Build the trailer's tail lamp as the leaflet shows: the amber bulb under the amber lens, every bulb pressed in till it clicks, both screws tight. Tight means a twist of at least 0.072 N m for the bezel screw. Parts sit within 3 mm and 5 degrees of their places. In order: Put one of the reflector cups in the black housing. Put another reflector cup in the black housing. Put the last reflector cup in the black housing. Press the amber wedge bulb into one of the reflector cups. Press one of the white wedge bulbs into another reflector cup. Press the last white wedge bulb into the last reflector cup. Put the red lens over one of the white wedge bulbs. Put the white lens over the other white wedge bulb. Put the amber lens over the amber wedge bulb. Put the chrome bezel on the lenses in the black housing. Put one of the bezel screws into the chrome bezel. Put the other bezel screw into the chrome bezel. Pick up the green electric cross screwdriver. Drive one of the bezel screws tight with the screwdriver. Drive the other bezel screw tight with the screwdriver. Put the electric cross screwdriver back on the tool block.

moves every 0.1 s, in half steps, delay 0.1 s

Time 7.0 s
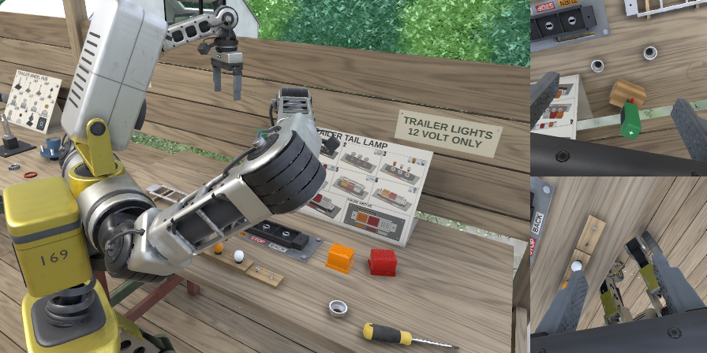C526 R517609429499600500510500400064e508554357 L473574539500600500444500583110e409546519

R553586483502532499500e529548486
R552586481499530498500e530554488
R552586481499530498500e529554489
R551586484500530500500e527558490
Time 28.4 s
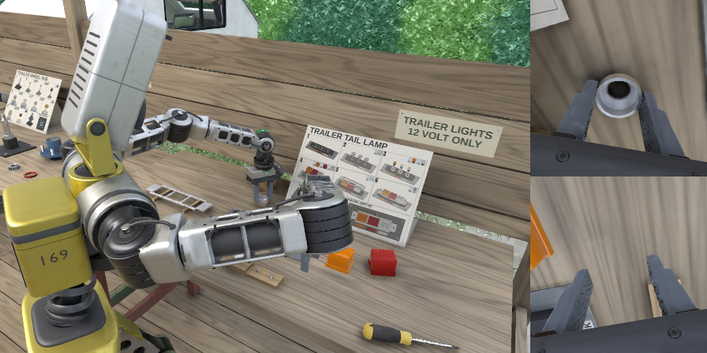C526 R534658445500600501448501414055e525582377 L503669546500600500412500452041e436595528

L502444473500484500500
L505446447500476500500
L504462424500474500500
L504480408500472500500e500464493
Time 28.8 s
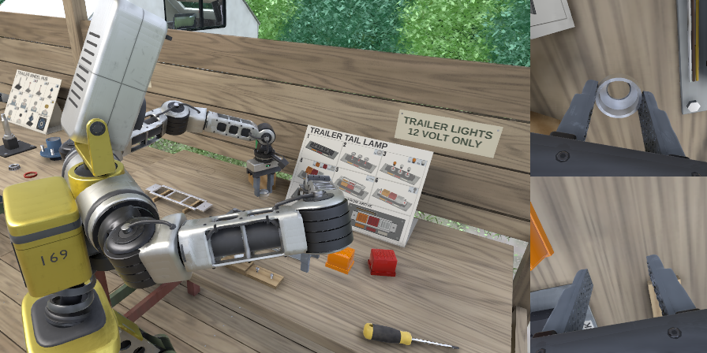C526 R534658445500600501448501414055e525582377 L504658538500600500419500441041e434587529

L507490401498470501500e509468485
L508492400498470501500
L506492400500472500500
L505494402500472500500
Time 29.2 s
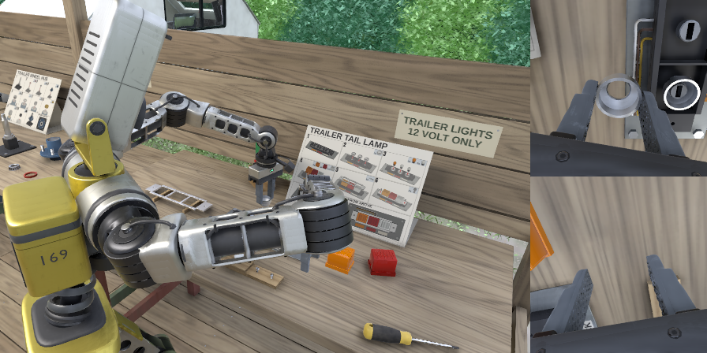C526 R534658445500600501448501414055e525582377 L505656517500600500434500425041e437581525

L505504417500474500500
L504518434498480501500
L502530461497488499500
L502536485
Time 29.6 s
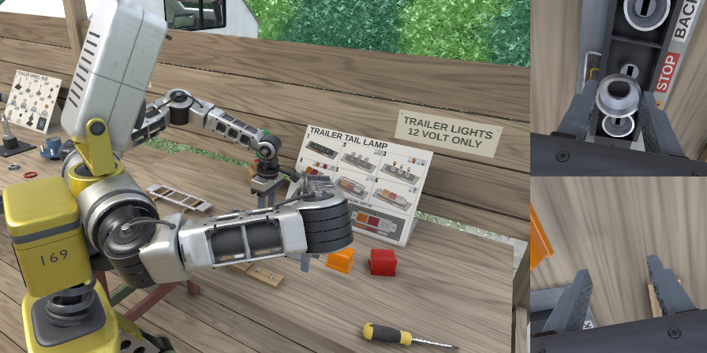C526 R534658445500600501448501414055e525582377 L506658501500600500447500415041e441581521

L501524497
hold
hold
L501500502
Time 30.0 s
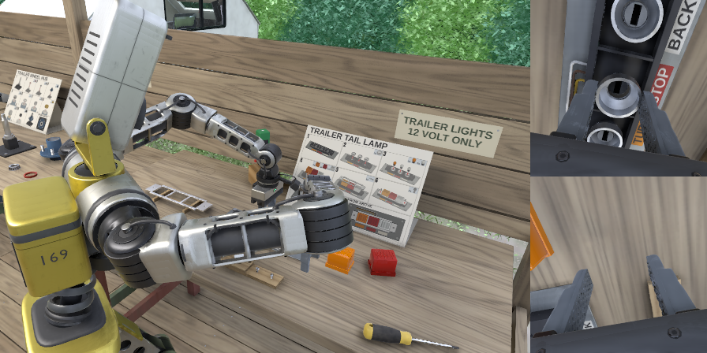C526 R534658445500600501448501414055e525582377 L506662500500600499448500415041e442582521

L501504502503500501500
L501506502
L500508500
L500510500
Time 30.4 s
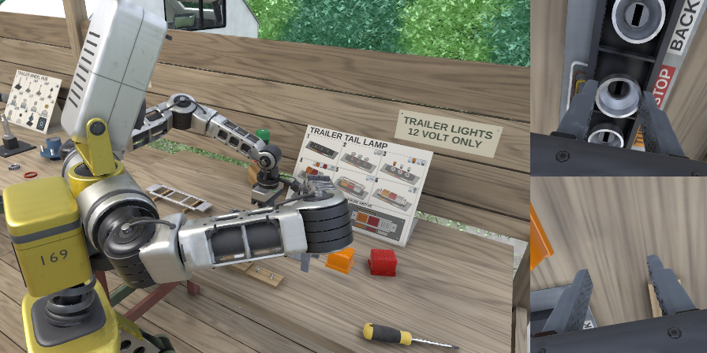C526 R534658445500600501448501414055e525582377 L506663500500600501448500415041e442583520

L500512500
L500512500
L500512500
L500510500
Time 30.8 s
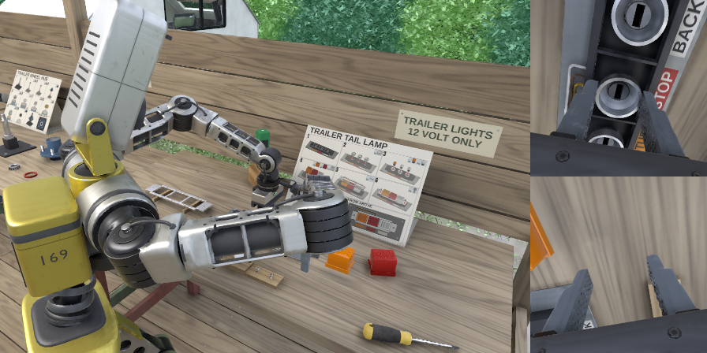C526 R534658445500600501448501414055e525582377 L506666500500600501448500415041e443584520

hold
L500502500
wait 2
L500502500500500500513
hold
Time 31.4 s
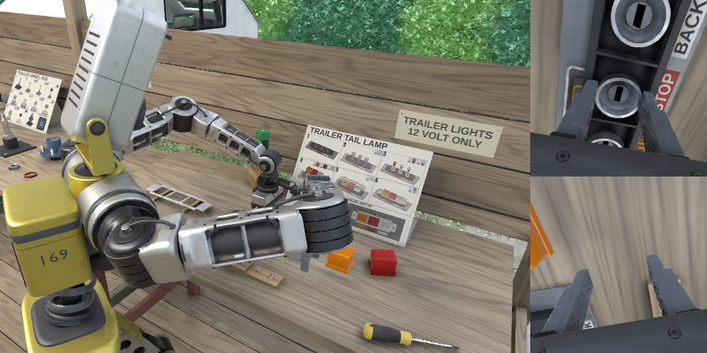C526 R534658445500600501448501414055e525582377 L506666500500600501448500415054e443585520

hold
hold
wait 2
L497476499
L489454497
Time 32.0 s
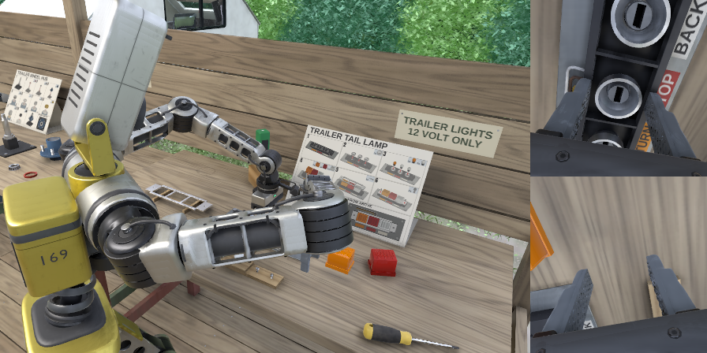C526 R534658445500600501448501414055e525582377 L506665500500600501448500415054e442584521

L458452489e466454517
L422468478500500500494e449450527
L403482469e442458532
L401490458498500501500e449466525
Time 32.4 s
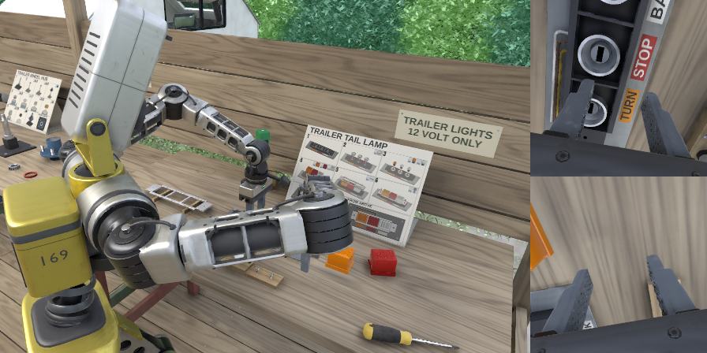C526 R534658445500600501448501414055e525582377 L492657496500600501448501415048e433574526

L412494439e469468507
L426496424
L444496410
L459496408
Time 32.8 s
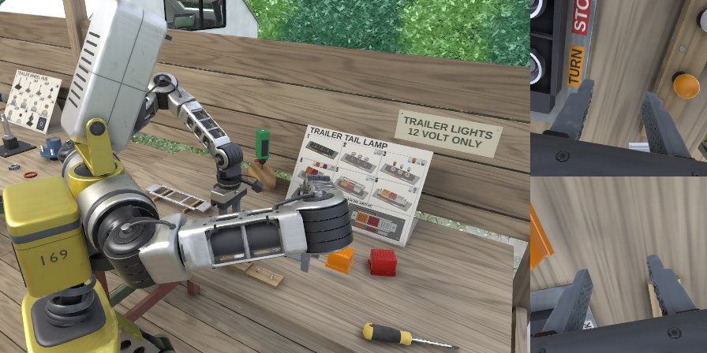C526 R534658445500600501448501414055e525582377 L476656481500600501448501415048e430568525

L473498423
L479498444
L489498471
L496500490
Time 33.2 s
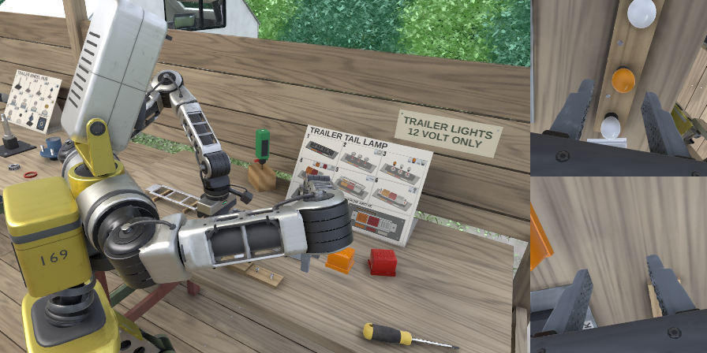C526 R534658445500600501448501414055e525582377 L472656468500600501448500415048e435566519

hold
hold
L502520499
L502538499
L500546500
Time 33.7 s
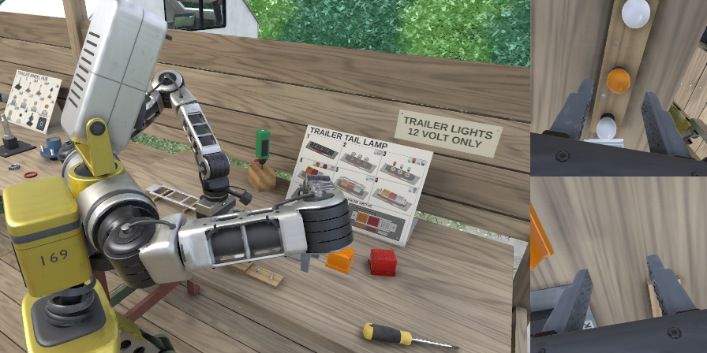C526 R534658445500600501448501414055e525582377 L472659468500600500448500415048e437568519

L500540500
L500524500
hold
hold
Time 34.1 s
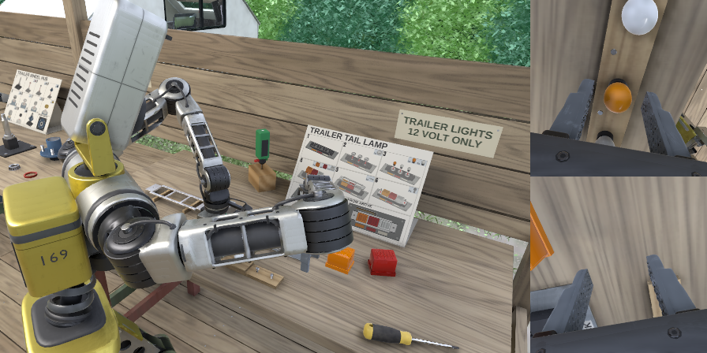C526 R534658445500600501448501414055e525582377 L472665468500600500448500415048e439571519

L500500500500500500460
L500500500500500500460
L500500500500500500464
hold
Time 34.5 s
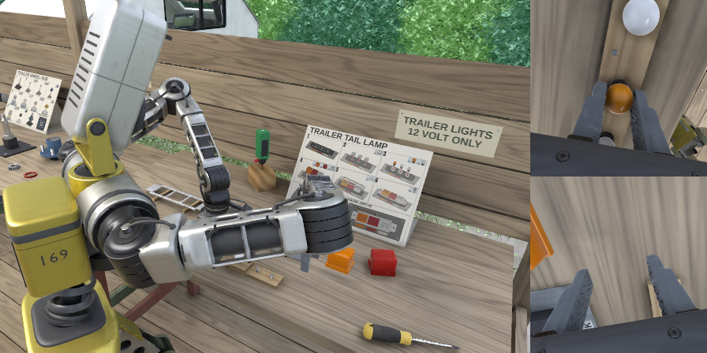C526 R534658445500600501448501414055e525582377 L472665468500600500448500415024e439571519

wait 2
L500480500e491484501
L501460506e480474503
L513452528
L526456552
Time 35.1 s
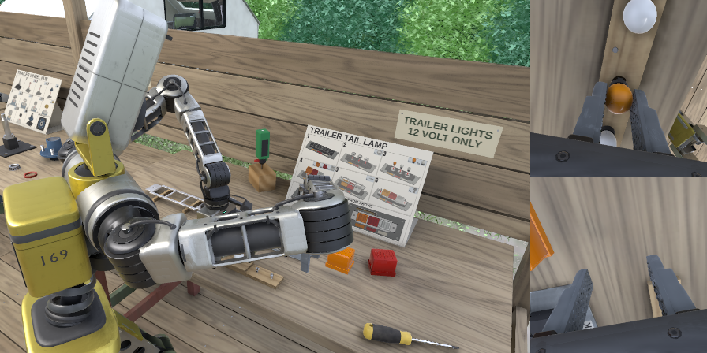C526 R534658445500600501448501414055e525582377 L472660469500600500448500415024e435568520

L536470572
L539484584
L541490588
L542492589
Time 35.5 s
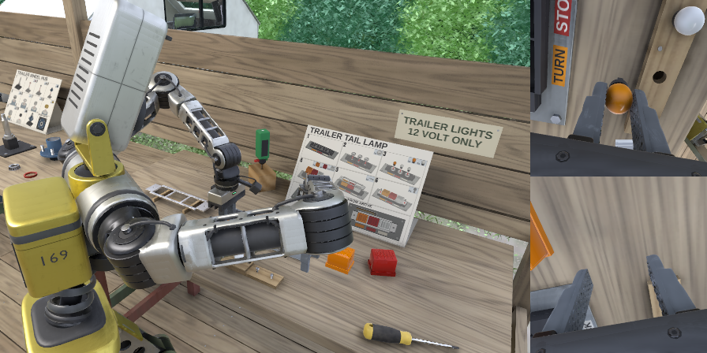C526 R534658445500600501448501414055e525582377 L480654485500600500448500415024e428570527

L541492588
L541494585e493514511
L537504574e500514507
L526520557e505518504
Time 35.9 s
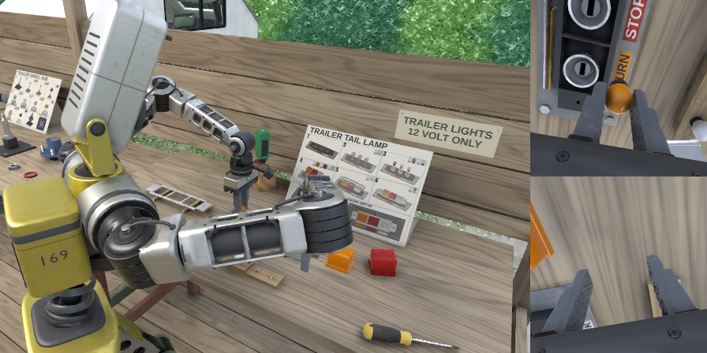C526 R534658445500600501448501414055e525582377 L489653503500600500448500415024e426573530

L515534531
L506536510
L501524502
hold
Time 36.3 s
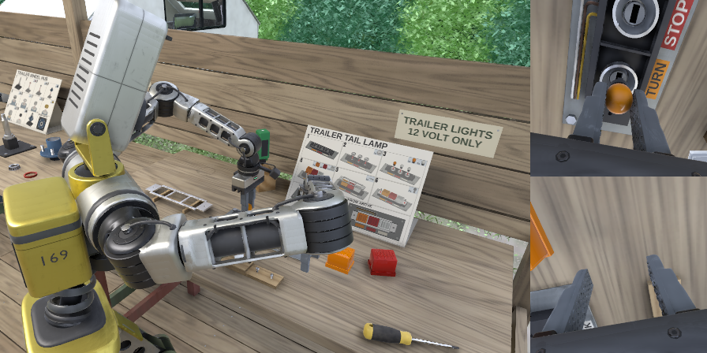C526 R534658445500600501448501414055e525582377 L491659509500600500448500415024e428577530

L500500500
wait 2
L500502500
L500504500
L500508500
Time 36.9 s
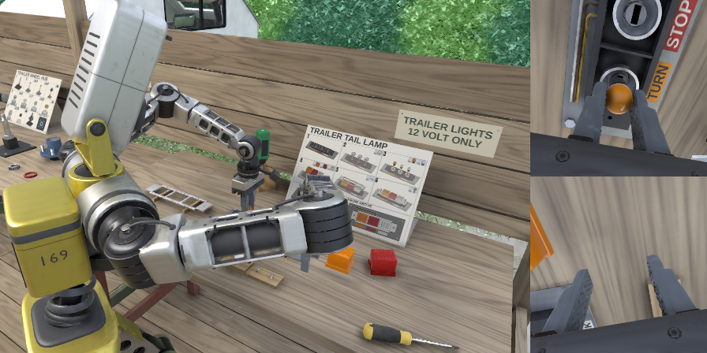C526 R534658445500600501448501414055e525582377 L491660509500600500448500415024e428577530

L500510500
L499512498
L500512500
L500510500
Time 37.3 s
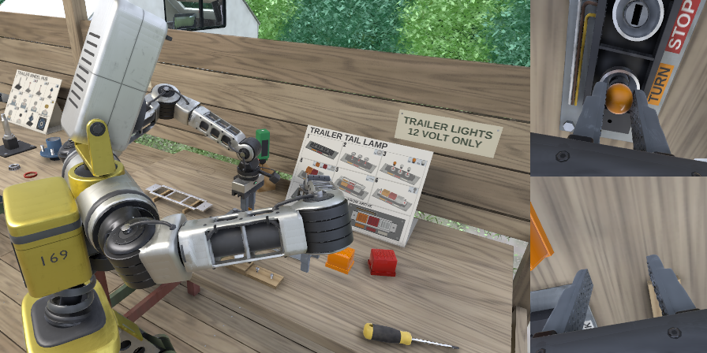C526 R534658445500600501448501414055e525582377 L491662509500600500448500415024e429579530

hold
hold
hold
L500508500
L500514500
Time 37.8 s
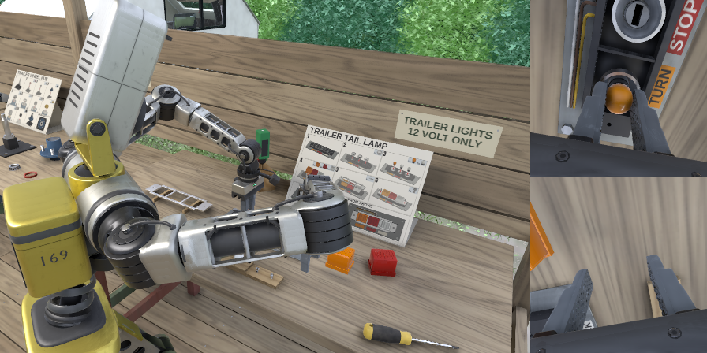C526 R534658445500600501448501414055e525582377 L491663509500600500448500415024e429579530

L500518500
L500520500
L500522500
L500518500
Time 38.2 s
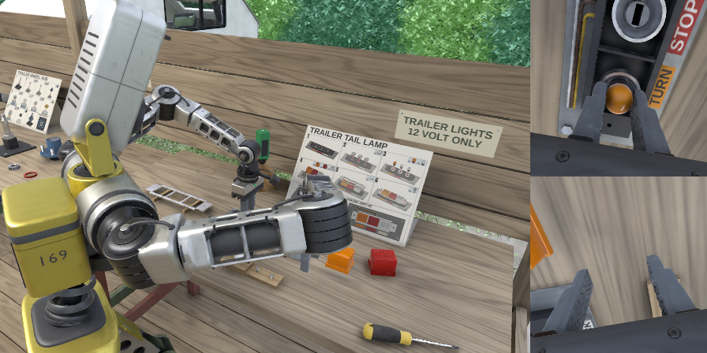C526 R533658445500600501448501414055e525582377 L491663509500600500448500415024e429579530

L500512500
L500506500
L500502500
L500498500
L500496500
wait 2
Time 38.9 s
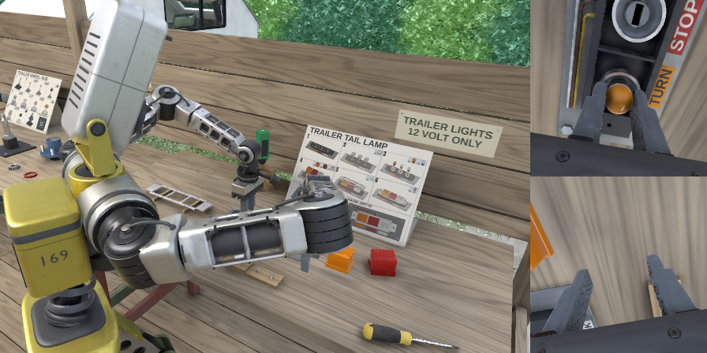C526 R534658445500600501448501414055e525582377 L491663509500600500448500415024e429579530

L500500500
hold
hold
hold
L500500500500500500516
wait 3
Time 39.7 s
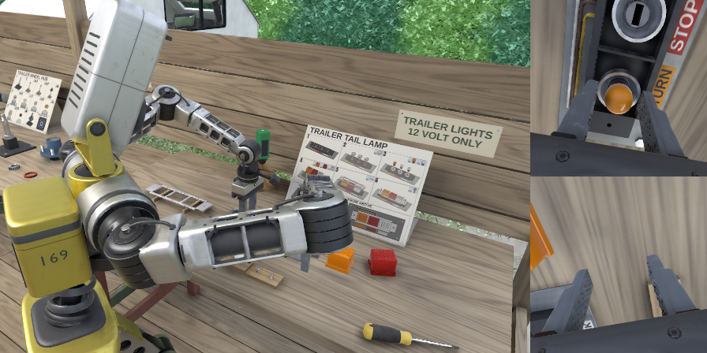C526 R534658445500600501448501414055e525582377 L491663509500600500448500415040e429579530

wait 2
L500476500
L495452496
L476446477
L454458456500500500508
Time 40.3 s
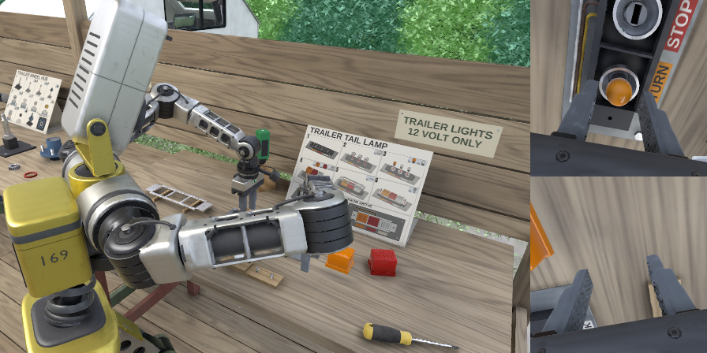C526 R534658445500600501448501414055e525582377 L491657509500600500448500415040e426575530

L434480440
L426498431e473474503
L422508428e481480500
L422510428e488480496
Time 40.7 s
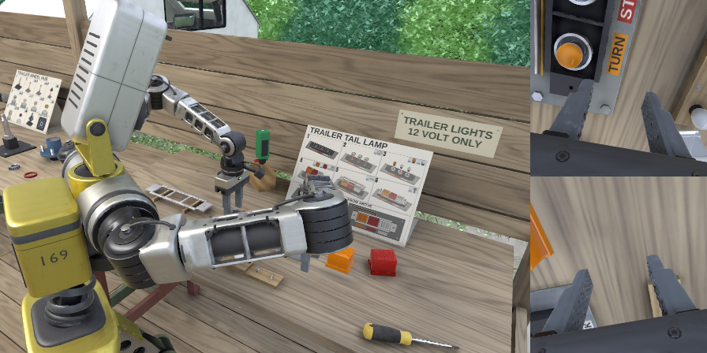C526 R534658445500600501448501414055e525582377 L477653495500600501448501415048e420570531

L423510430e494482494
L428508434498500501500e502484492
L443506446e506488491
L459506462e508492490
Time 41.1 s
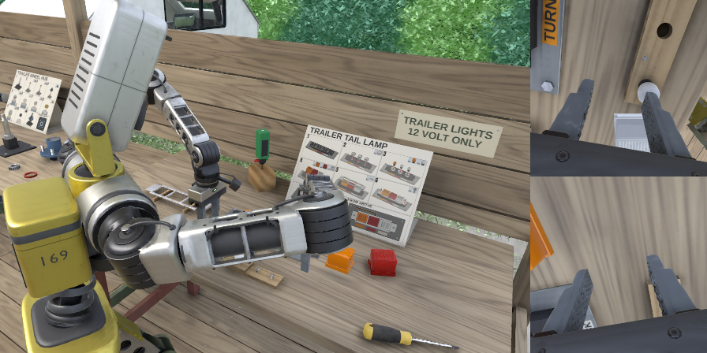C526 R534658445500600501448501414055e525582377 L461655481500600500448500415048e420566529

L480504479
hold
L500500500
hold
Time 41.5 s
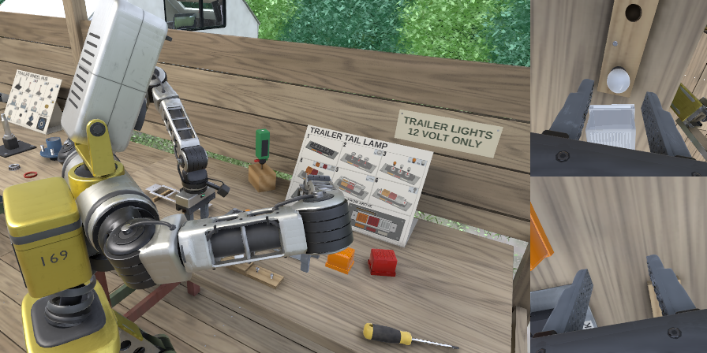C526 R534658445500600501448501414055e525582377 L457656477500600500448500415048e421565529

L500502500
L500520500
L500538500
L500544500
L500538500
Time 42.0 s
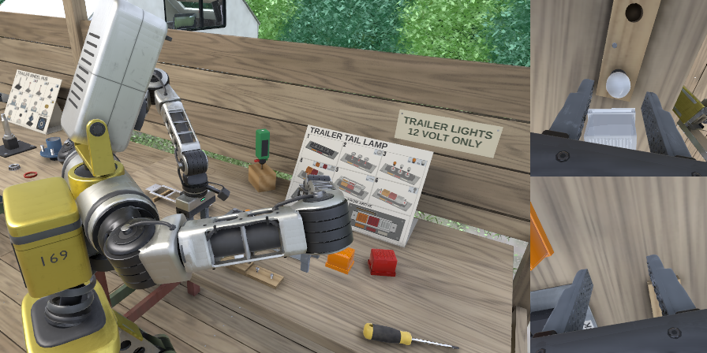C526 R534658445500600501448501414055e525582377 L457661477500600500448500415048e424569529

L500524500
hold
hold
L500500500500500500460
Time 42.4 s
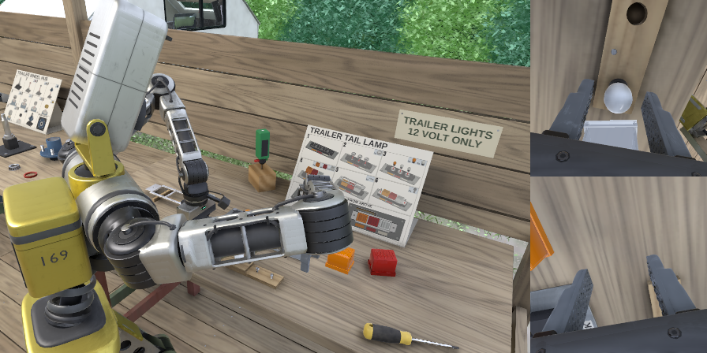C526 R534658445500600501448501414055e525582377 L457665477500600500448500415048e425571529

L500500500500500500460
L500500500500500500460
L500500500500500500490
L500500500500500500490
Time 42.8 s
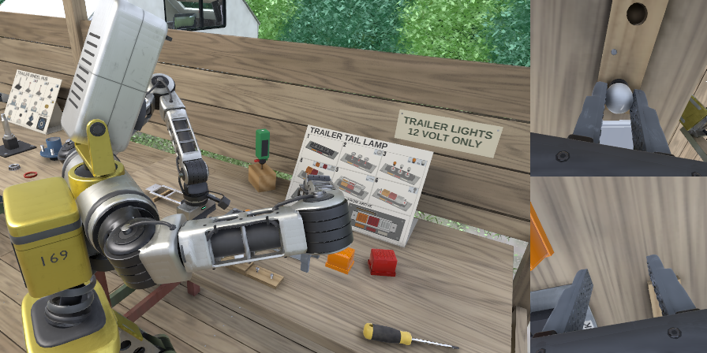C526 R534658445500600501448501414055e525582377 L457665477500600500448500415024e425571529

L500500500500500500490
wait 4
L501476502
L508452505
L537450517
L570462532
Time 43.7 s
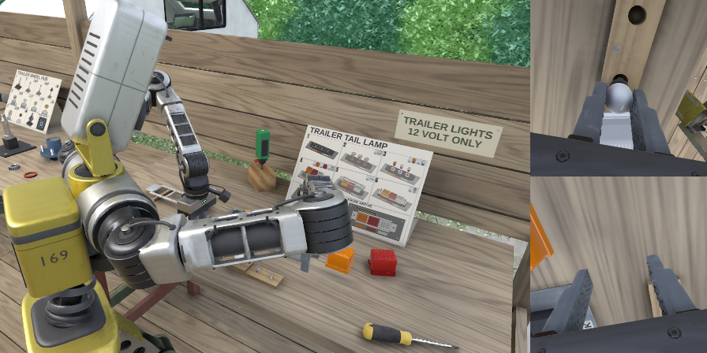C526 R534658445500600501448501414055e525582377 L460658479500600500448500415024e422568529

L589478541e516502492
L596488544
L598492547
L600490546
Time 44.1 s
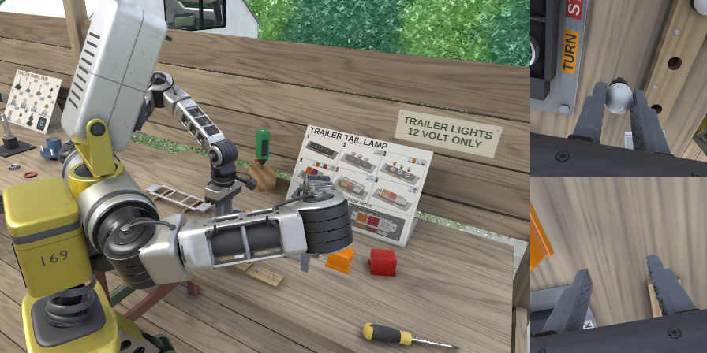C526 R534658445500600501448501414055e525582377 L480654488499600500448499415024e427570527

L600490546
L597494545
L587504540502500499500
L572518533
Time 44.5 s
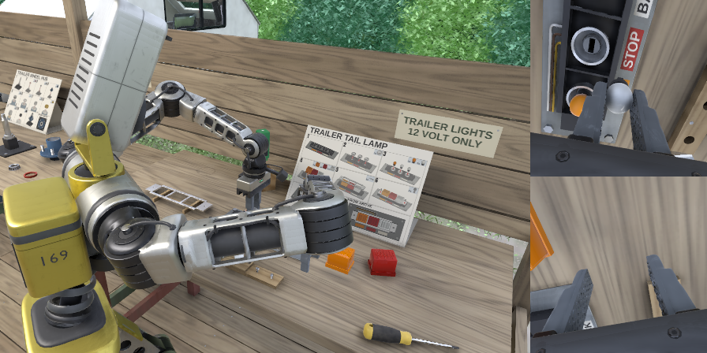C526 R534658445500600501448501414055e525582377 L500653498499600500448499415024e437576523

L543532520
L518538510
L504528502
hold
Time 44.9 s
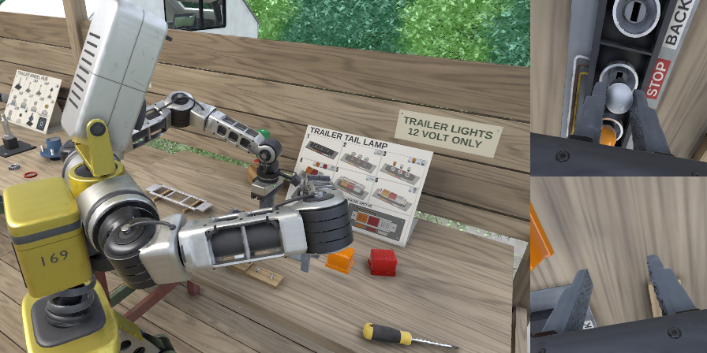C526 R534658445500600501448501414055e525582377 L506659500500600500448500415024e441582521

hold
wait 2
L500502500
L500504500e504496495
L500508500
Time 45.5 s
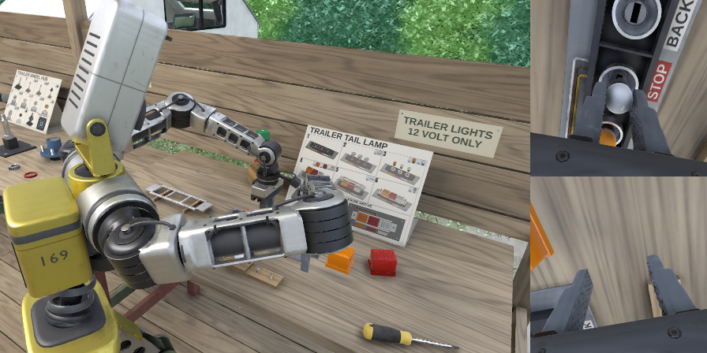C526 R534658445500600501448501414055e525582377 L506660500500600500448500415024e441581521

L500510500
L500512500
L500512500
L500510500
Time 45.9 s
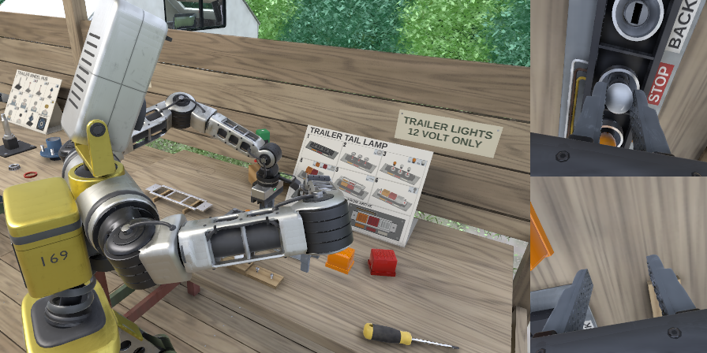C526 R534658445500600501448501414055e525582376 L506662500500600500448500415024e442582521

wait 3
L498502501
L498504501
L500510500
L500514500
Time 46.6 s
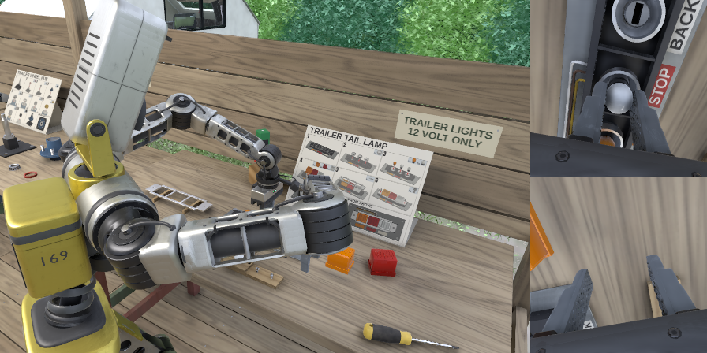C526 R534658445500600501448501414055e525582376 L506663500500600500448500415024e442583521

L500518500
L500522500
L498522501499500503500
L498518501
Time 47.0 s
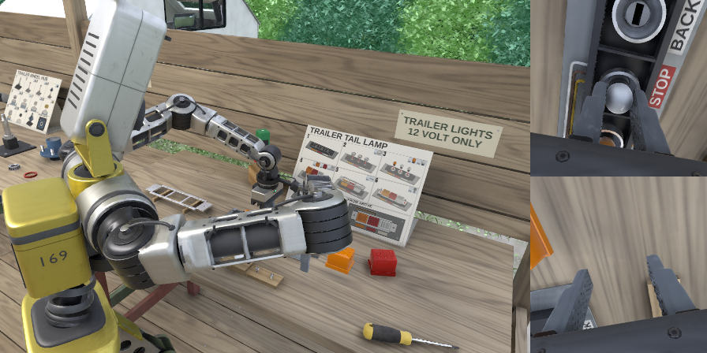C526 R533658445500600501448501414055e525582377 L506663500500600500448500415024e442583520

L498510501
L498504501
L498500501
L498498501
L498496501
hold
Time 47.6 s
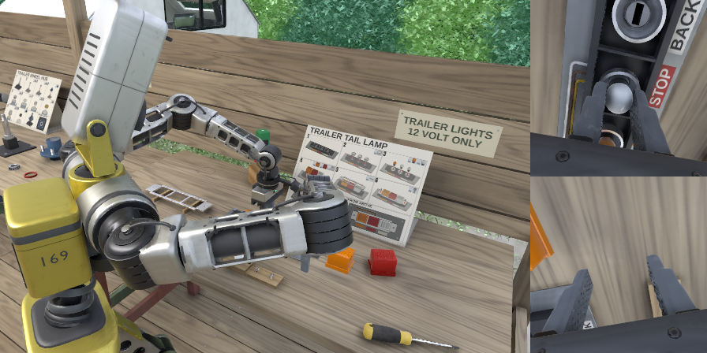C526 R534658445500600501448501414055e525582376 L506663500500600500448500415024e442583521

hold
L500500500500500500500
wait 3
L500500500500500500516
hold
hold
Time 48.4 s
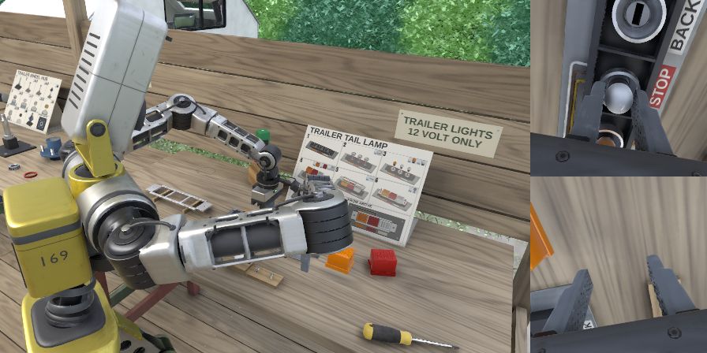C526 R534658445500600501448501414055e525582376 L506663500500600500448500415040e442583521

hold
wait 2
R513500483 L500476500
R526500462 L497452495
R538500441 L486446471
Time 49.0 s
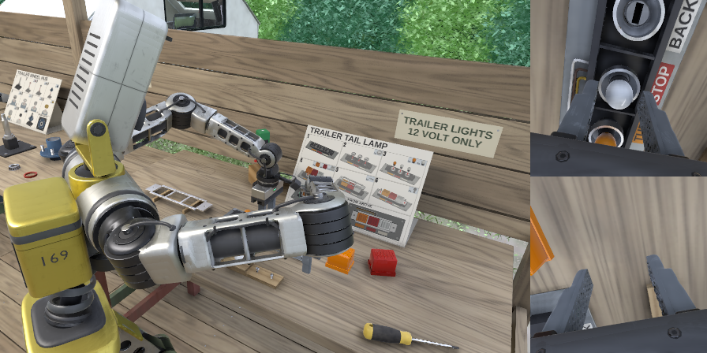C526 R536658442500600501448501414055e525582373 L506658500500600500448500415040e441580521

R547500428 L474458443501500502508
R551500423 L464480424
R549500424 L458498411500500500500
R540500440 L455508406
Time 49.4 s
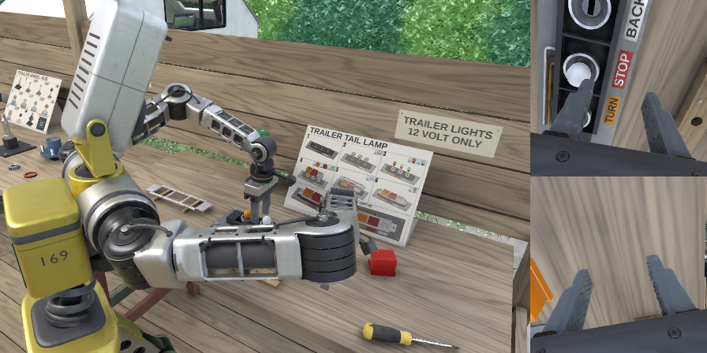C526 R547658426500600501448501414055e523585360 L499653485500600501448500415048e440574519

R528500459 L458508406e514478473
R513500480e496496490 L459510408e519480467
L460510414e519484467
R500500500 L466508431497500499500
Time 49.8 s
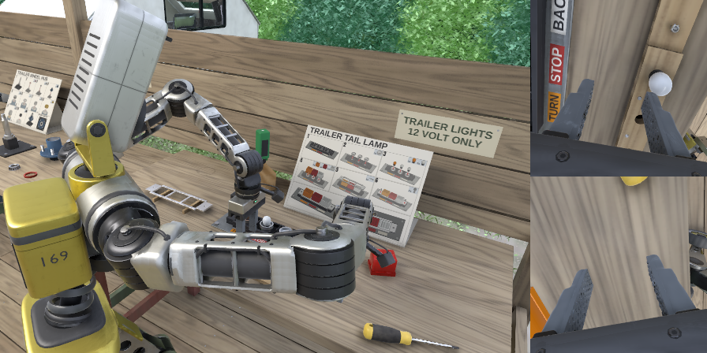C526 R550658420500600501448501414055e522585356 L490655465500600501448501415048e444570512

L477504453
L490502476
hold
L499500498
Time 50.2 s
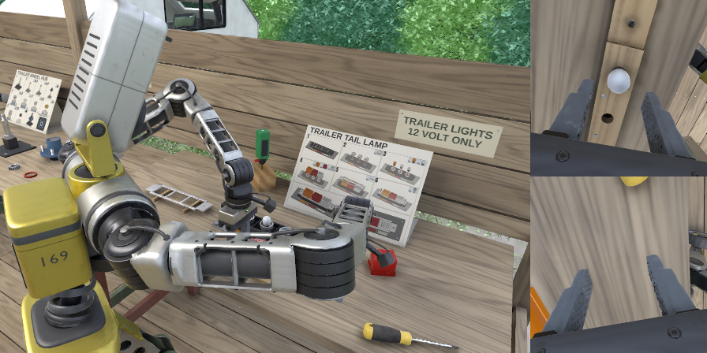C526 R550658420500600501448501414055e522585356 L487656459500600500448500415048e446569509

hold
L500502500
L500520500
L501538502
L500544500
